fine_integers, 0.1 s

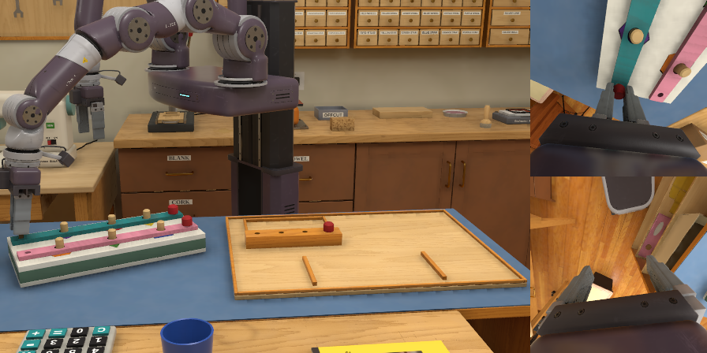R 324 -133 167, 0 0 -100, 0 100 0, 94. L 624 244 77, 14 -1 -99, 8 100 0, 20. Base. Camera 925 1455 501, -57 -77 -27, -80 60 0
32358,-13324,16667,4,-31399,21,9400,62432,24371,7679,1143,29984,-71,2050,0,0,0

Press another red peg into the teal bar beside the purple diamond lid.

32397,-13313,16672,2,-31408,18,9400,62409,24363,7569,1144,29996,-82,0,1,0,1
